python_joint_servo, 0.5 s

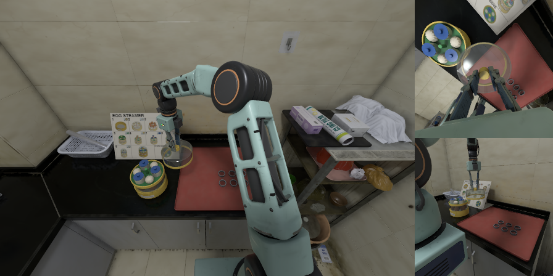R joints -9 42 31 76 -22 68 -16, 542 275 252, -1 -1 -100, 85 -52 0, 29. Torso joints 384. Base. Camera 4 133 763, 75 -2 -66, -2 -100 0
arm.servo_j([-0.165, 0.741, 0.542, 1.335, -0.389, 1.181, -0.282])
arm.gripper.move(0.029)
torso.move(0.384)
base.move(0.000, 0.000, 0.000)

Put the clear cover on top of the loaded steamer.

arm.servo_j([-0.385, 0.813, 0.565, 1.178, -0.418, 1.270, -0.095])
arm.gripper.move(0.000)
